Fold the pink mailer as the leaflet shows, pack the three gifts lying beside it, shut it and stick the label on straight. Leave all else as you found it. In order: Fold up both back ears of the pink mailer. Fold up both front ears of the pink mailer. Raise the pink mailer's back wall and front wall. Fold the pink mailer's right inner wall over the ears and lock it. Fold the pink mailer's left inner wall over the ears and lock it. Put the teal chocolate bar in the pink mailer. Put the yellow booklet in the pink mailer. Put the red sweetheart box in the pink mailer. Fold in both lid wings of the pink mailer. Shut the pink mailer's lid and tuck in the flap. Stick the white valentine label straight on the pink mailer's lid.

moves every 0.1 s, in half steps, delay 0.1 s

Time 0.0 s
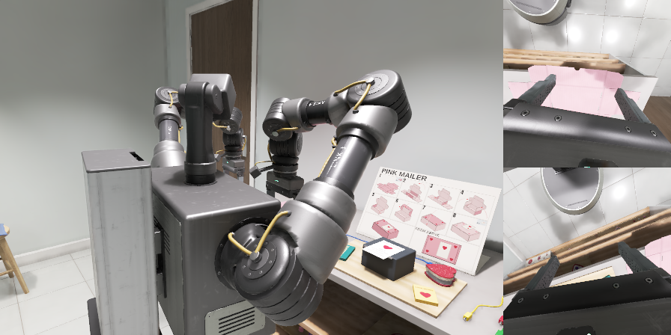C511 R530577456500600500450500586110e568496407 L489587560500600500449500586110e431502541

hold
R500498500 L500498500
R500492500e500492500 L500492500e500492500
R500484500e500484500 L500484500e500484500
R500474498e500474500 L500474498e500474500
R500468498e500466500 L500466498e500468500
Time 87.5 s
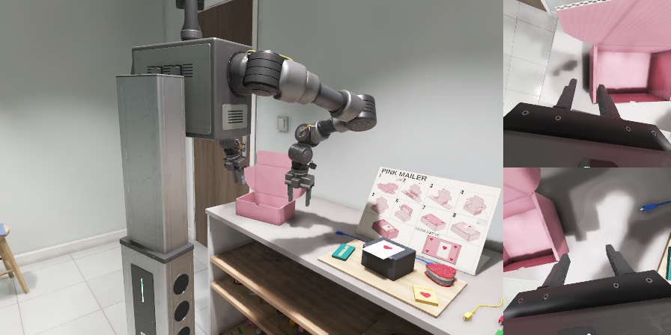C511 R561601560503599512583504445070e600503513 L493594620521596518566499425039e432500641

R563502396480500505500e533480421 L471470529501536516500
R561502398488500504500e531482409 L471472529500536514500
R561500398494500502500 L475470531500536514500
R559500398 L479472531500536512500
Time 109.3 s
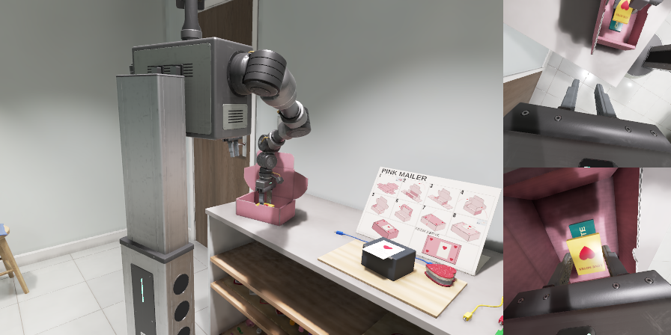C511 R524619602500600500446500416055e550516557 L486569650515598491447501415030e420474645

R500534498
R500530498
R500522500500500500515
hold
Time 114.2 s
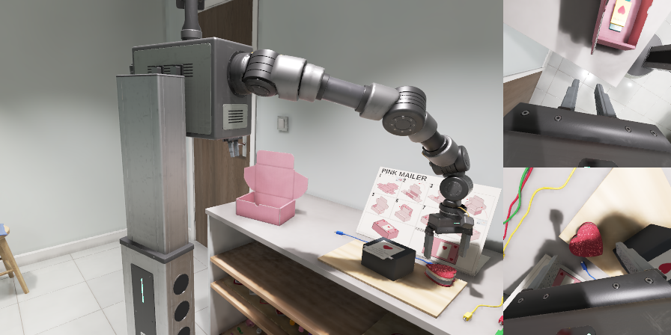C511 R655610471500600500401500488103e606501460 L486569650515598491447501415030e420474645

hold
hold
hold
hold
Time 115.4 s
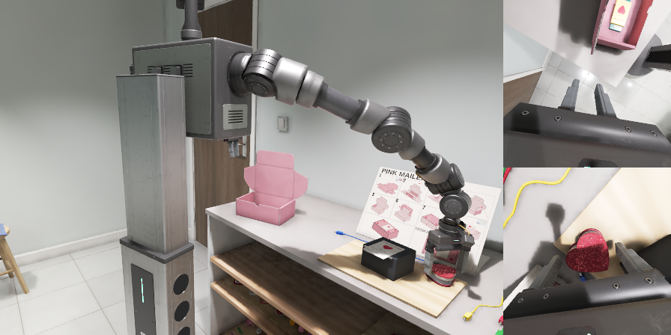C511 R656623470500600500401500484097e603514469 L486569650515598491447501415030e420474645

R500514498500502500497e490522512
Re496508506
R500500500500500500497
R500500502
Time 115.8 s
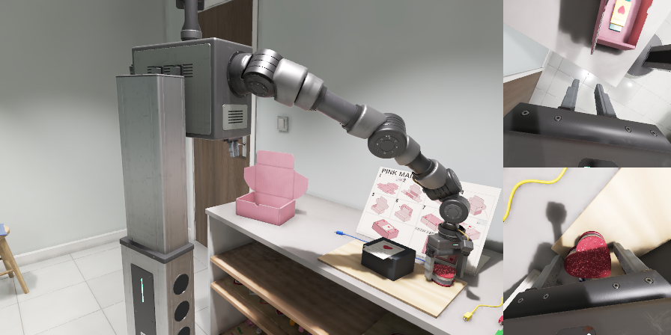C511 R656625470500600500401500485091e601518472 L485569650515598491447501415030e420474645

R500500500500500500497
hold
R500500500500500500497
hold
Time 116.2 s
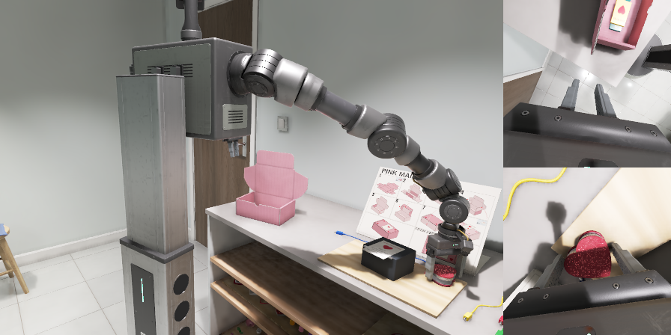C511 R656625470500600500401500485085e601518472 L485569650515598491447501415030e420474645

R500500500500500500497
hold
R498498500500500500497
hold
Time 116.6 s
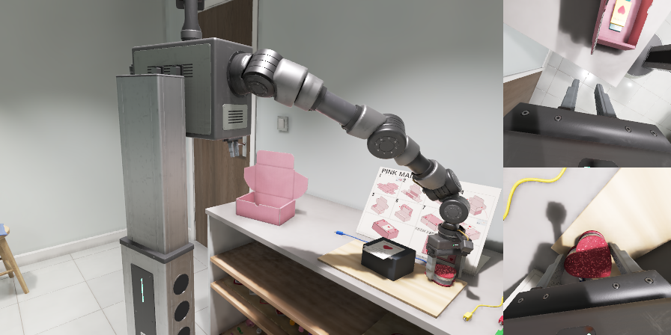C511 R656626470500600500401500485079e601519472 L485569650515598491447501415030e420474645

R500498500500500500497
R500500500
R500500500500500500497
hold
R500488500
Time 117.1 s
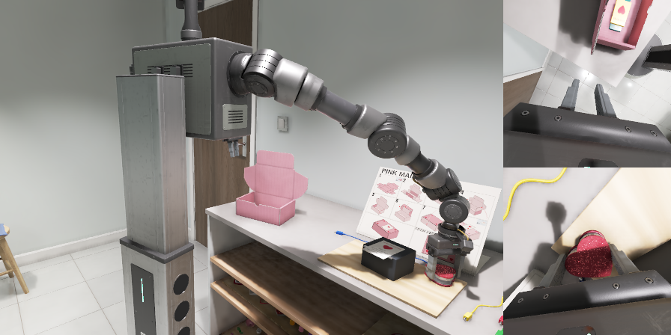C511 R656625470500600500401500485076e601518472 L485569650515598491447501415030e420474645

R500474500
R500446500
R498424500
R494402502
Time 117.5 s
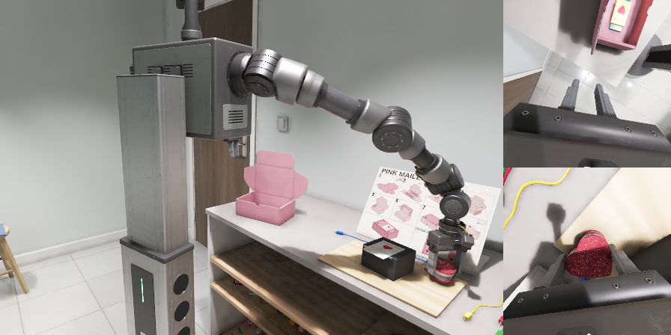C511 R656620470500600500401500485076e604511468 L486569650515598491447501415030e420474645

R486396510500502500500
R463420535500506500500
R436458562500510500500
R421486581500512502500
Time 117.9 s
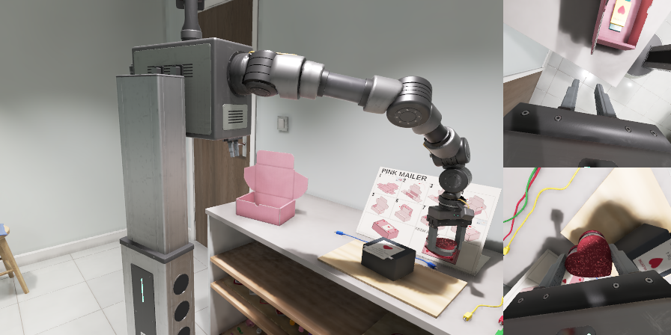C511 R653602473501600500401501487076e606494454 L485569650515598491447501415030e420474645

R417498585500512502500
R417502585500512502500
R415502585500514500500
R415502585502514500500e507506528
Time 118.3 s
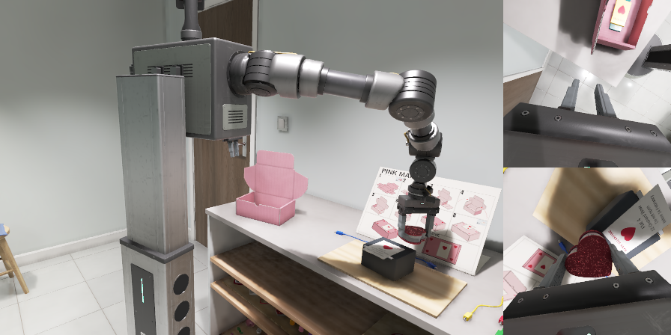C511 R637600489501600499400501495076e606492452 L485569650515598491447501415030e420474645

R415502583500514502500e507506536
R417502583500514502500e510510550
R417502585500512502500
R417502585500512500500
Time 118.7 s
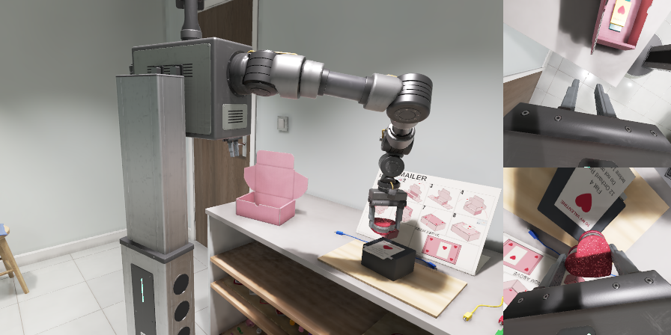C511 R617601508501600500400501506076e608494462 L485569650515598492447501415030e420474645

R417502585500514500500
R415502583500514502500
R417500583500512502500
R415500585500512502500e495522588
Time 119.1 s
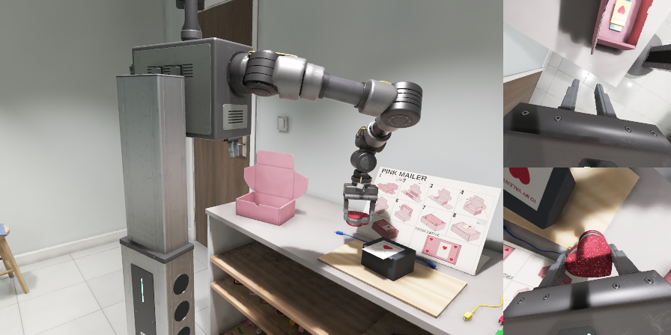C511 R603601523501600500401501514076e608498472 L485569650515598491447501415030e420474645

R417502585500514500500e491520594
R419502583500514500500
R417500583500512500500
R417498583500512500500
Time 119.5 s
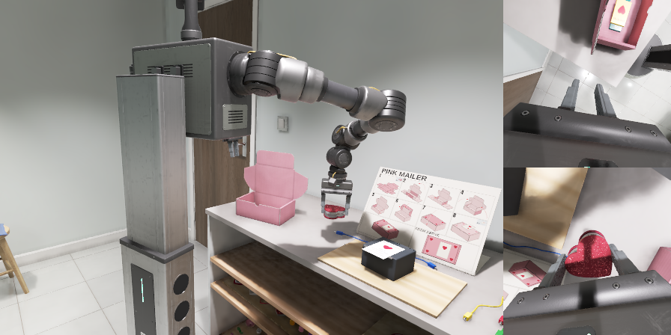C511 R584601542500600500403500525076e605504496 L485569650515598491447501415030e420474645

R417500583500514500500
R417500583500514500500e459518601
R417500583500514500500e453514602
R417498585502512500500e447512600
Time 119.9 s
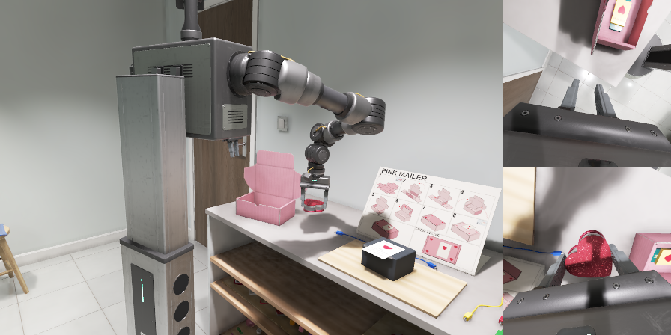C511 R567601559500600500406500534076e597508516 L485569650515598492447501415030e420474645

R417500585500512500500e441504600
R417500583500514500500e435494600
R417500585500514500500e427496596
R417500585502512500500e423504587
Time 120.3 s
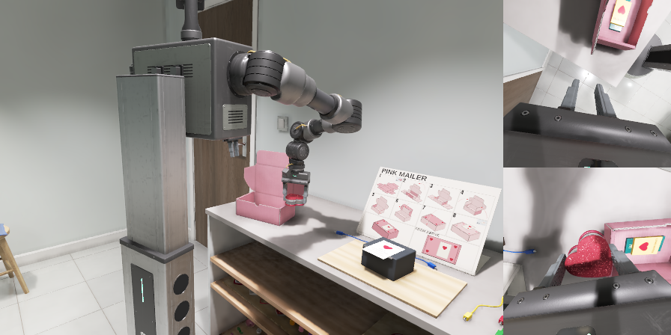C511 R552602574500600500409500541076e587508532 L486569650515598491447501415030e420474645

R417500583502512500500e418508579
R417500583500514500500e412506573
R421504581500514500500e406506569
R438528562502510500500
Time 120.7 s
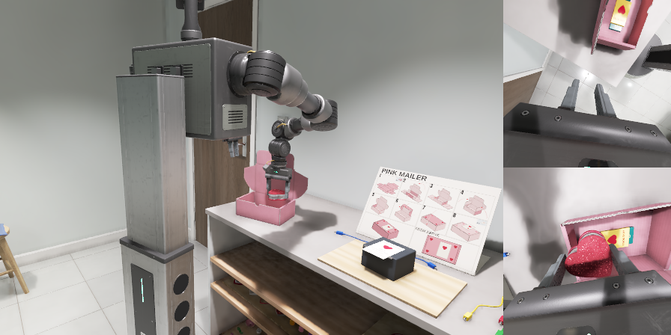C511 R535602591500600500413500549076e571509548 L485569650515598491447501415030e420474645

R459556539502506500500
R481562519
R494548506
R502524500
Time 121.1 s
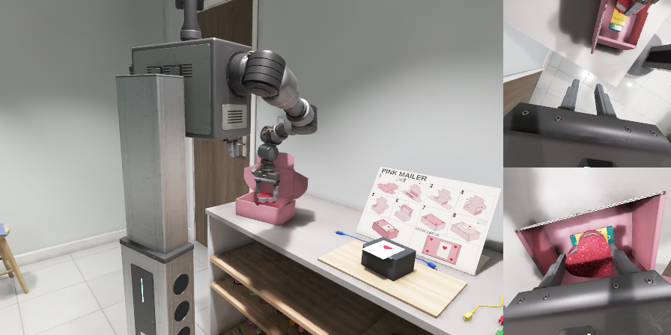C511 R525610600500600500416500554076e556515555 L485569650515598491447501415030e420474645

hold
hold
R500500498
hold
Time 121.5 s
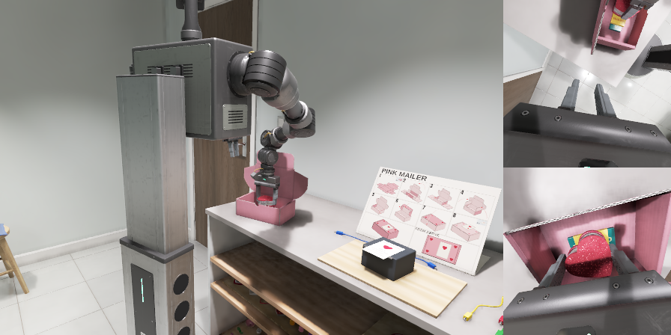C511 R525613600500600500416500554076e555516555 L485569650515598491447501415030e420474645

hold
R500510498
R500522498
R498532498
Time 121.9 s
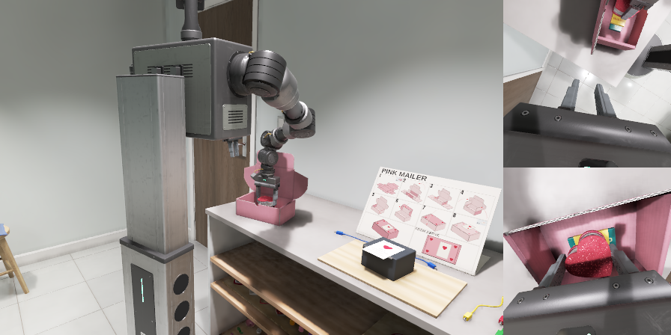C511 R525615600500600500416500554076e555517555 L485569650515598491447501415030e420474645

R498532498
R500528498
R500522498500500500515
R500512500
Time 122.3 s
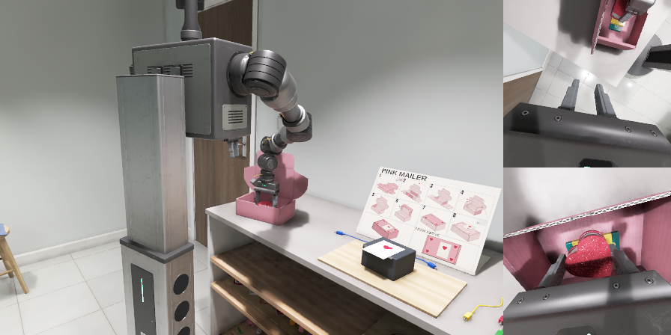C511 R525621600500600500416500554076e552521554 L485569650515598491447501415030e420474645

hold
hold
hold
hold
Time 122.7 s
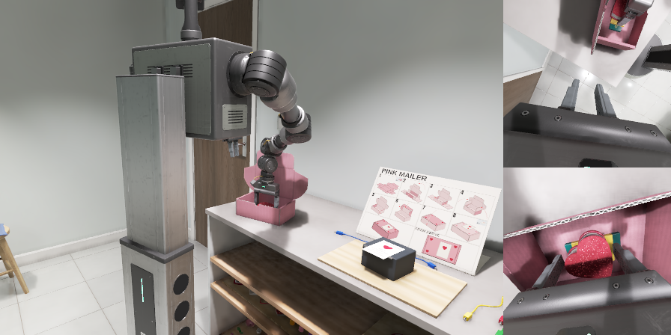C511 R525622600500600500416500554091e551521554 L485569650515598491447501415030e420474645

hold
hold
R500486500
R500470500
R502444500
